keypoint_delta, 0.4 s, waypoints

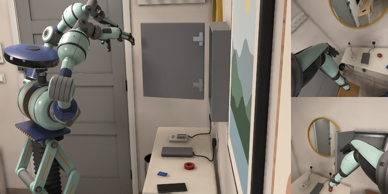R -127 272 1725, 33 74 59, 93 -36 -6, 96, tips 15 -12 123, 21 106 124, 4 106 125, -13 107 122. L -194 299 2041, 0 100 0, -79 0 -62, 96, tips 15 12 123, 21 -106 124, 4 -106 125, -13 -107 122. Camera 1019, -1 29 96, 100 4 0

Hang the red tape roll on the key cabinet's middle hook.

R507511496500504493500504496t500504501i500496501m500497500r500496500 L499500499501500500501499500
